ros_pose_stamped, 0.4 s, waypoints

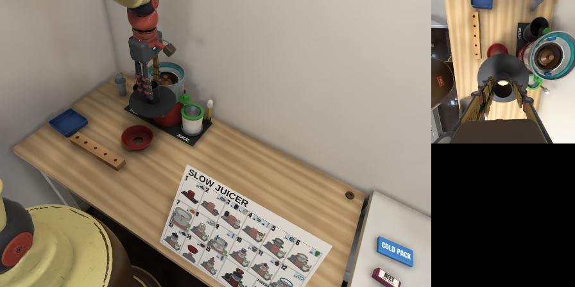R 594 33 312, 0 0 -100, 100 -9 0, 45. Base. Camera 8 -369 904, 61 17 -78, 37 -92 9
pose: {position: {x: 0.5937, y: 0.0326, z: 0.3119}, orientation: {x: 0.738, y: 0.675, z: -0.002, w: 0.001}}
gripper: {position: 0.0450}
base: {forward: 0.0000, left: 0.0000, turn_left: 0.000}

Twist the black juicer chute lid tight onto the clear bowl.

pose: {position: {x: 0.7061, y: 0.0815, z: 0.3376}, orientation: {x: 0.730, y: 0.684, z: 0.000, w: -0.002}}
gripper: {position: 0.0355}
